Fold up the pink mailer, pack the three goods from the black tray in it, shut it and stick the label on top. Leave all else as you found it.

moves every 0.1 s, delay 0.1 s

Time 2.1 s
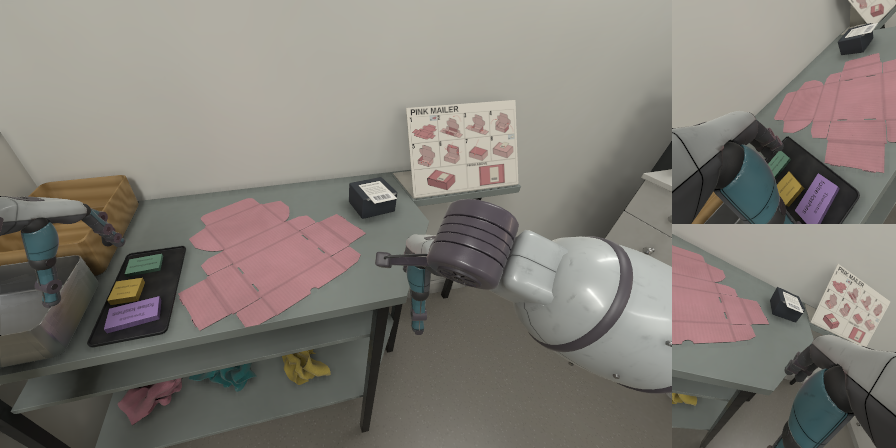C537 R541615348500600500512500599119t521486652i530630654m506630655e639591274 L393596349500600501487500401119t521513652i530370654m506370654e355614244 E507537

hold
B500499501
B499495505
B499489509
B498484514
B498480518
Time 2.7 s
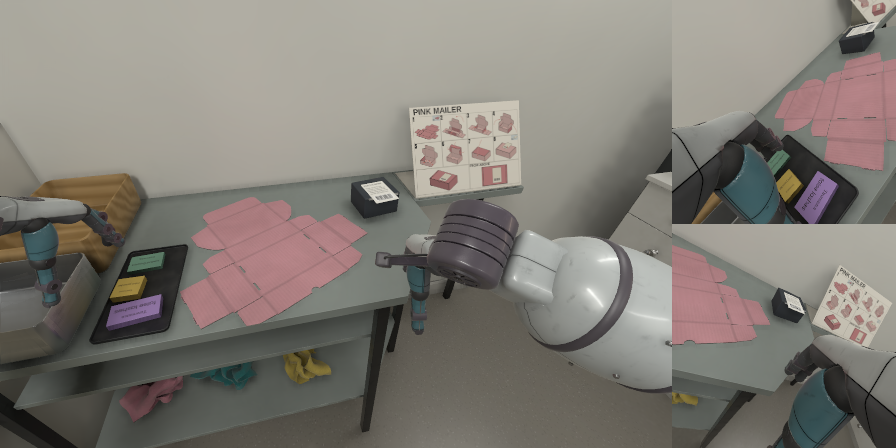C537 R541615348500600500512500599119t521486652i530630654m506630655e640591275 L393596349500600500487500401119t521513652i530370654m506370654e356614242 E507537

B498475522
B497471525
B497468528
B497466530
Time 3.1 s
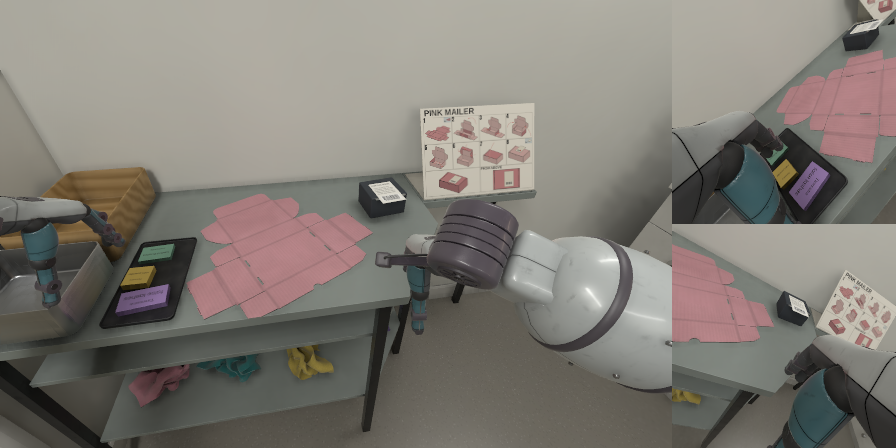C537 R541615348500600500512500599119t521486652i530630654m506630655e640591275 L393596349500600500487500401119t521513652i530370654m506370654e356614241 E507537

B497465531
B496464532
B496464532
B497464532
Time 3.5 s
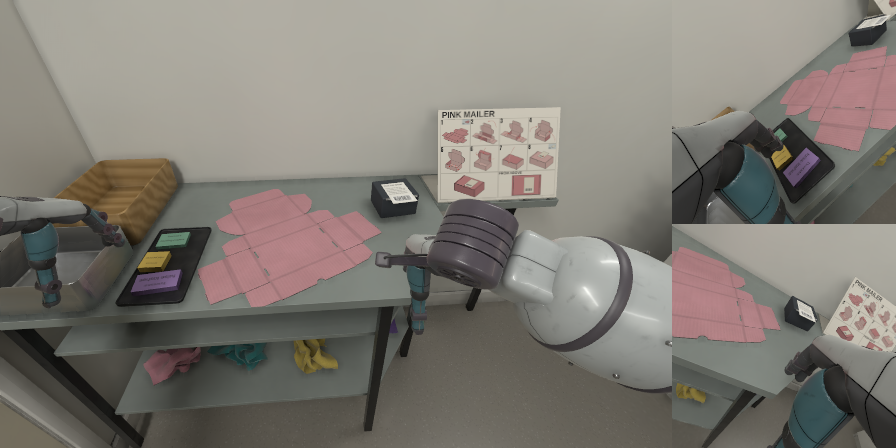C537 R541615348500600500512500599119t521486652i530630654m506630655e640591275 L393596349500600501487500401119t521513652i530370654m506370654e356615241 E507537

B497465531
B497467529
B497470526
B498474523
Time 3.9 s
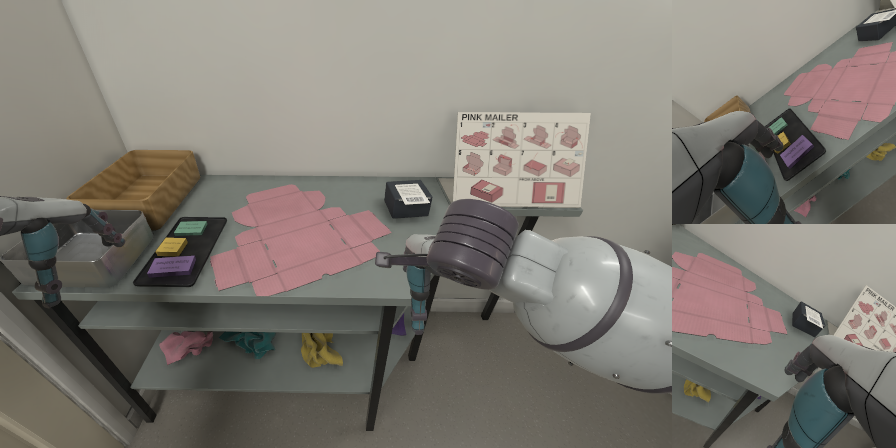C537 R541615348500600500512500599119t521486652i530630654m506630655e640591275 L393595349500600501487501401119t521513652i530370654m506370654e356615242 E507537

B498478520
B498482516
B498487511
B499492507
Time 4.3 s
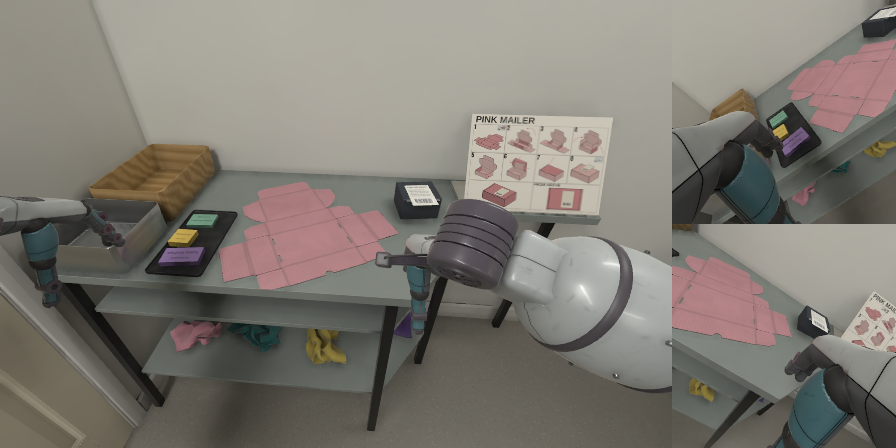C537 R541615348500600500512500599119t521486652i530630654m506630655e639591274 L393595349500600501487501401119t521513652i530370654m506370654e355615243 E507537

hold
hold
hold
R499504500e492522497 L500504500e493495495
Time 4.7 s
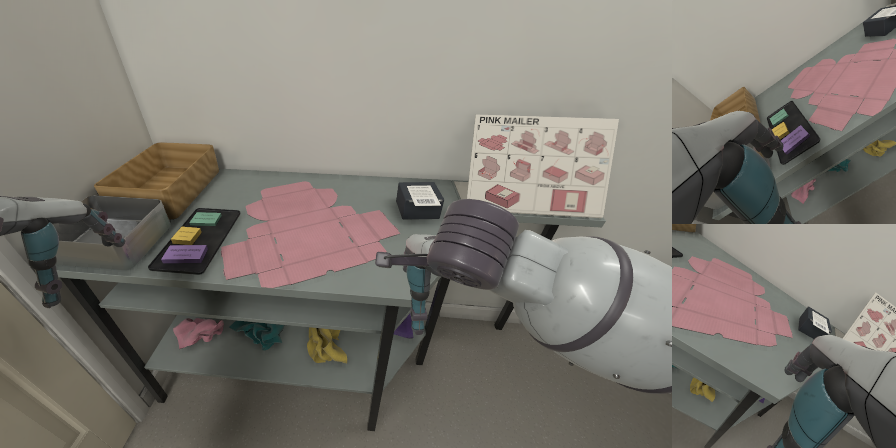C537 R541615348500600500512500599119t521486652i530630654m506630655e639591274 L393596349500600500487500401119t521513652i530370654m506370654e355614243 E507537

R500511499e478556492 L501511499e482489488
R500519498499500500500e467576489 L500517499e478488485
R500517500e462574489 L499516500e480489487
R499509501e461561491 L499508501e484487490
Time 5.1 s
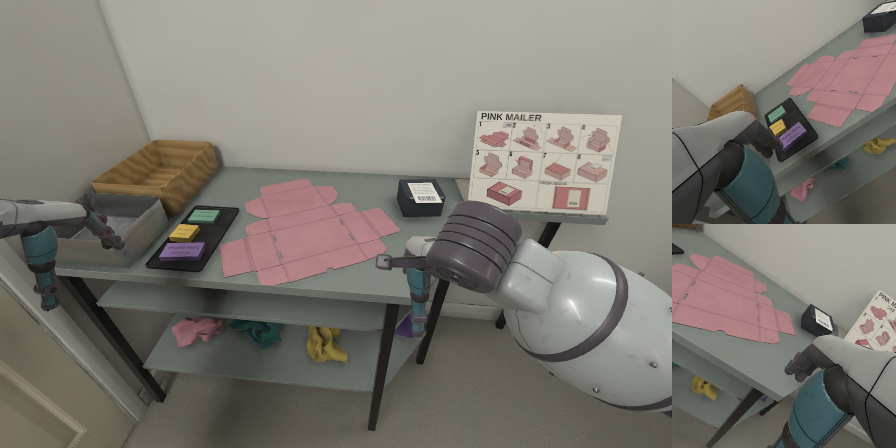C537 R541616346499600499512501599119t521486652i530630654m506630655e627614269 L393596348499600500487500401119t521513652i530370654m506370654e346605237 E507537

R500502500501500499500e469540493 Le489487494
Re484517497
hold
hold
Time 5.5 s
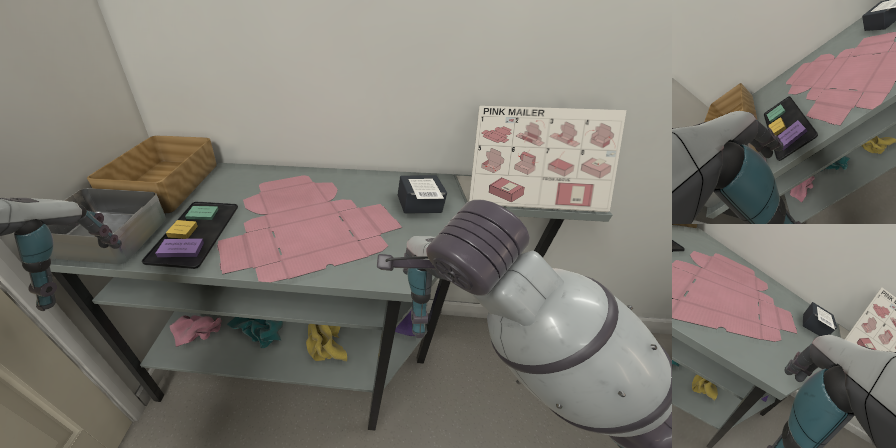C537 R541614346500600500512500599119t521486652i530630654m506630655e619622266 L393595347500600501487501401119t521513652i530370654m506370654e344599234 E507537

hold
E496505
E484520
E473535
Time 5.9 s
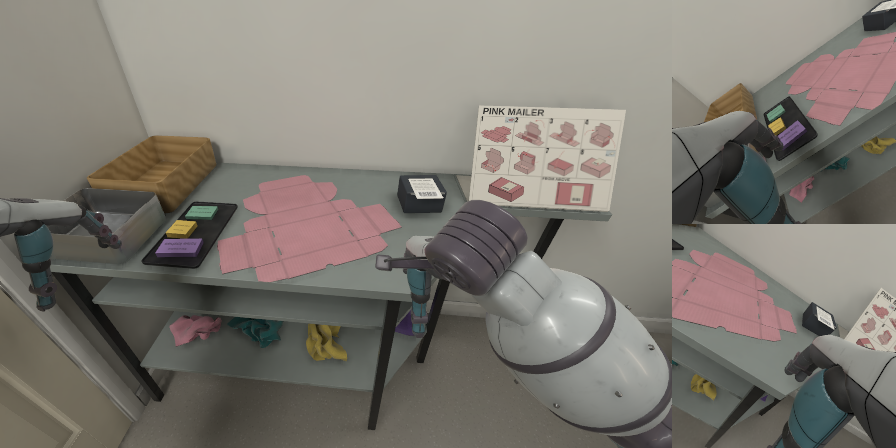C538 R540614346500600500511500599119t521486652i530630654m506630655e618622268 L392595346500600501488501401119t521513652i530370654m506370654e344599233 E506538

E471537
L500500500
hold
hold
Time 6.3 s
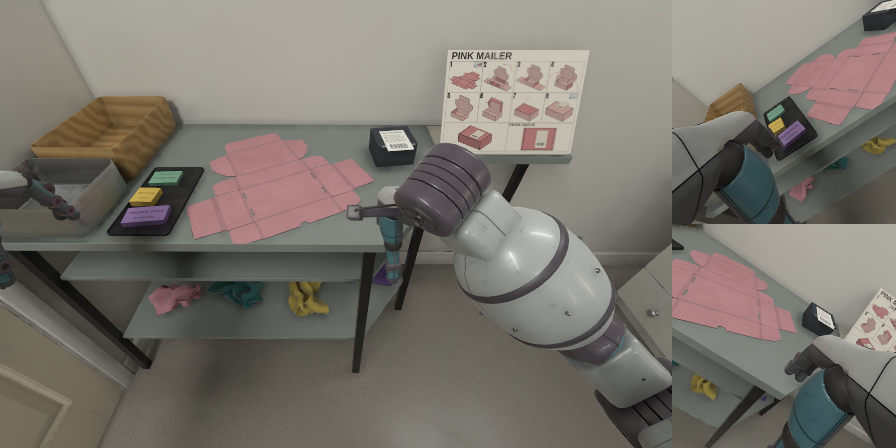C546 R527612351500600500501500600119t521486652i530630654m506630655e614619281 L380592335500600500499500400119t521513652i530370654m506370654e344597217 E500545

hold
hold
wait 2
R493498520502496501500t500503501i500497501m500497500 L506501520503497500500t500497501i500503501m500503500
R487495540505492502500t500506501i500494501m500493500 L513501541506495501500t500494501i500506501m500507500
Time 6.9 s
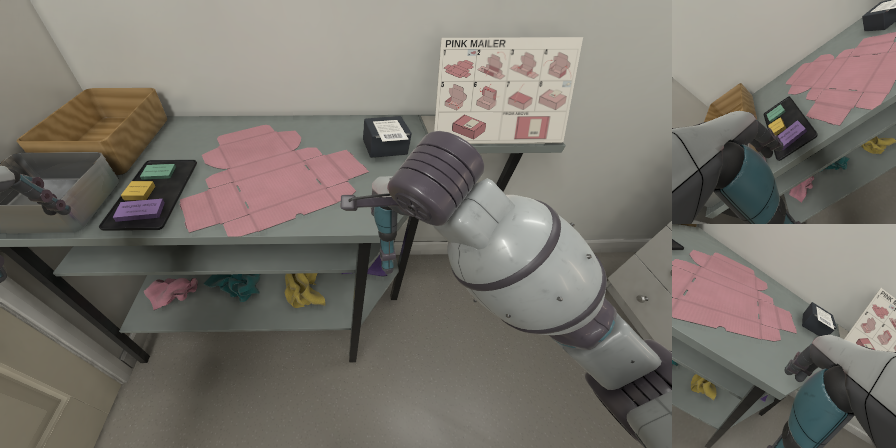C546 R526611352500600500499500600119t521486652i530630654m506630655e613618283 L380592335500600501500501400119t521514652i530370654m506370654e344596219 E500546

R484495550507490502500t500509501i500491501m500491500 L515502551507494502500t500491501i500509501m500510500
R484496550507490503500t500510500i500490500m500490500 L515503551507494501500t500490500i500510500m500510500e501495536
R485494549507490503500t500507500i500491500m500490500 L515502549508495501500t500493500i500509500m500510500e509506539
R485494548507490503500t500508501i500496500m500497500 L515502549508495501500t500492501i500504500m500503500e515514541
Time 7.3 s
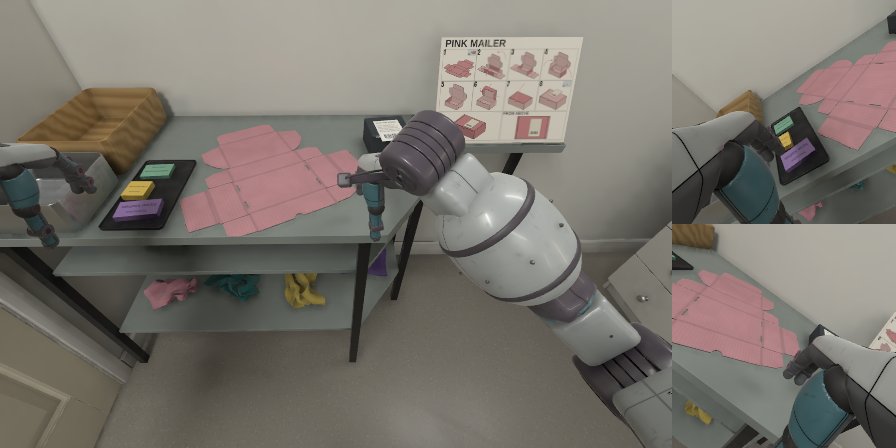C546 R519609373497600508485491599101t522498653i530618655m506619654e608615289 L386593356498600509509510401100t522502653i530382655m506381654e344592234 E500546

R484494548508491503500t500502500i500501500 L515503549508494501500t500498500i500499500
R484496549508491503500t500503500i500498500m500498500 L516504550508495501500t500497500i500502500m500502500
R485496549507491503500t500508500i500494500m500496500e488491515 L516505550508495502500t500491500i500506500m500505500
R485497549507491503500t500521501i500486501m500491500e487490516 L516505549508495502500t499500500i500499500m500501500
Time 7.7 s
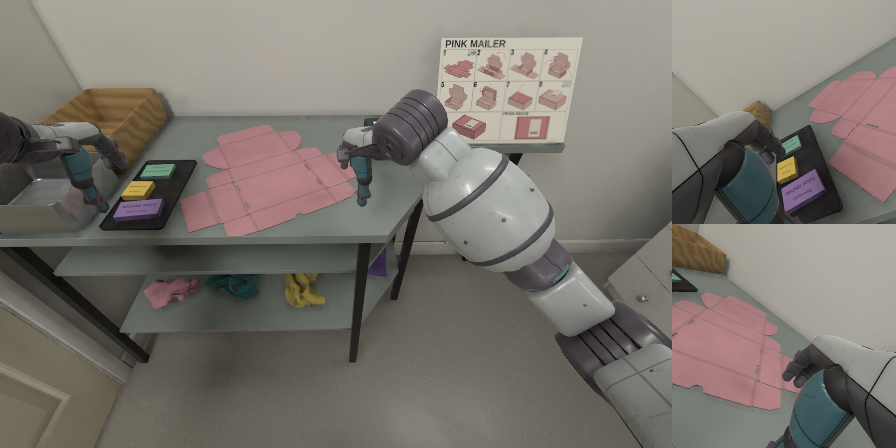C546 R512607394492598517472482594092t522502653i530614655m506616654e603611297 L392594378495598519516520403092t522498653i530386655m506385654e354600253 E500546

R485498549507491503500t500499500i500501500m500499500e485490516 L516505549507495501500t499500500i500499500m500501500
R484498548507491503500i500504499m500501500 L515506549507495501500t500504500i500499500
R484499549507492503500 L515508549507495502500
R484500549506492503500 L516509549507496502500
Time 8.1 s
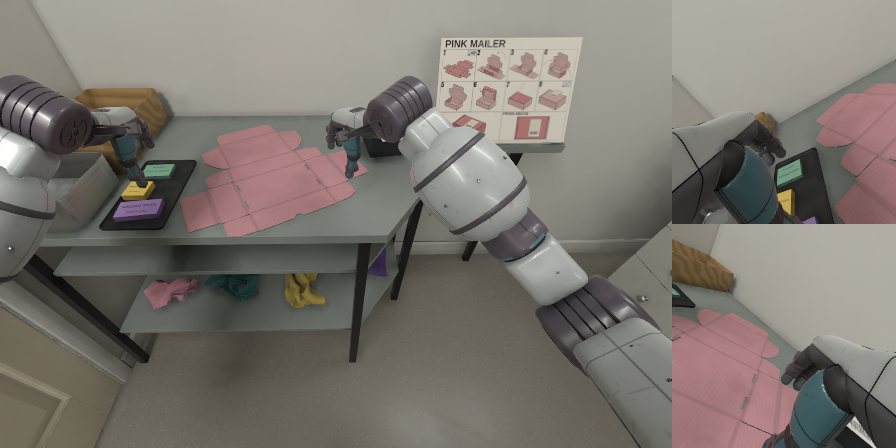C546 R506606416486596523461473588087t522506654i530612655m506613654e595606305 L399597399492596527523528407089t521496654i530386655m506387654e367606269 E500546

R484501549506493502500i500501500 L515509549506496501500
R484501549506493502500 L515510549506496501500
R484503549506493502500 L515512549506496501500
R484504549506494502500 L515514548505497501500e531502529
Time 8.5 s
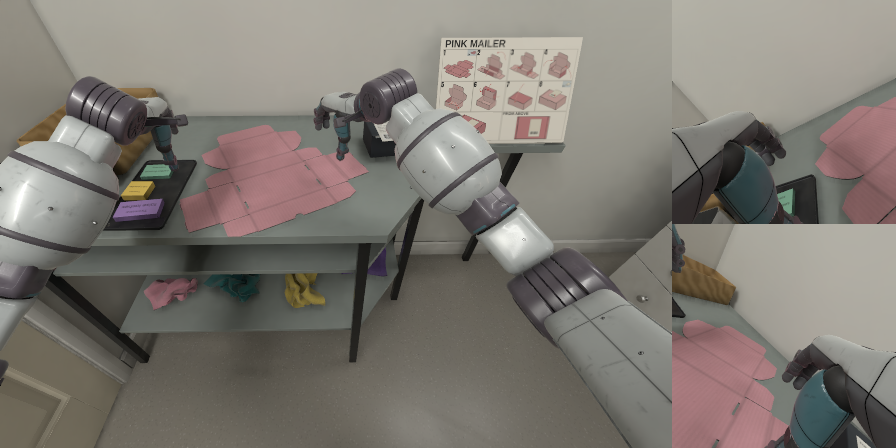C546 R499607437481594528452466581090t522503653i530613654m506613654e583598314 L405601421489594533528535411090t521497654i530387655m506387654e381609284 E500546

R484507549505495502500 L514517547504498501500e529499527
R484509548504496501500 L513517544504498501500e529498525
R485511544503497501500 L511516535
R486511539 L508513526502499501500
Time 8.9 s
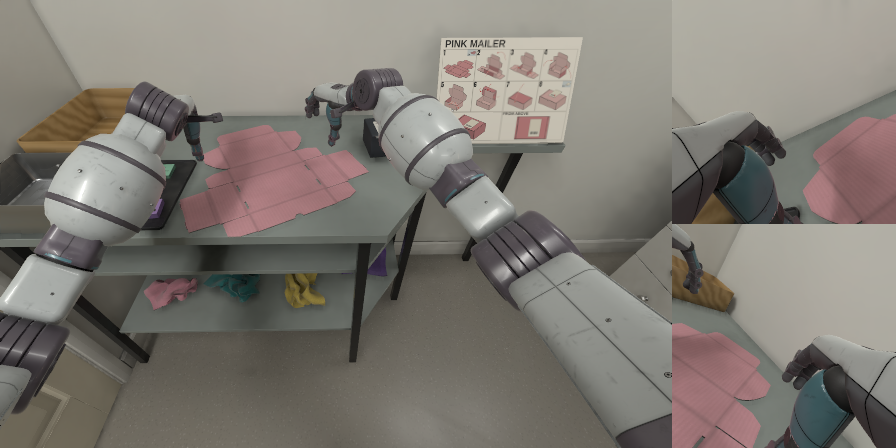C546 R492610458476592531447461575090t522503653i530613654m506613654e566586323 L411608440487592537531539413090t521497654i530387655m506387654e393608295 E500546

R491507524502500500500 L504507514
L502501505
hold
R500499500
